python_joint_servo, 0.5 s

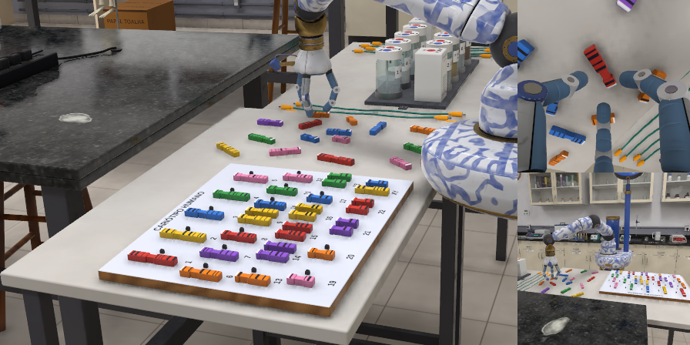R joints 2 65 -50 70 49 65 38, 572 -277 898, 0 -1 -100, -4 -100 1, 41, tips 0 -29 147, 25 14 147, -25 14 146. Torso joints 578. Base. Camera -128 1631 1506, 38 -85 -35, -92 -39 -5
arm.servo_j([0.042, 1.133, -0.873, 1.230, 0.850, 1.143, 0.664])
arm.gripper.move(0.041)
arm.move_thumb(0.000, -0.029, 0.147)
arm.move_index(0.025, 0.014, 0.147)
arm.move_middle(-0.025, 0.014, 0.146)
torso.move(0.578)
base.move(0.000, 0.000, 0.000)

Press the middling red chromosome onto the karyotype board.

arm.servo_j([0.046, 1.172, -0.844, 1.246, 0.872, 1.087, 0.664])
arm.gripper.move(0.033)
arm.move_thumb(0.000, -0.023, 0.147)
arm.move_index(0.020, 0.012, 0.147)
arm.move_middle(-0.020, 0.011, 0.146)
